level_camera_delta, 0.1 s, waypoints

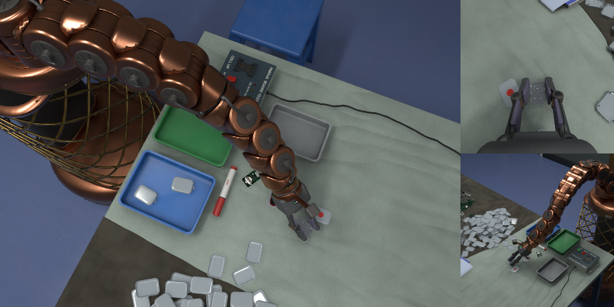R 181 886 99, 44 68 -59, -80 -1 -61, 28. Camera 910, -1 95 31, 100 1 0

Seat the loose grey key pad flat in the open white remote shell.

R500445499501501500497
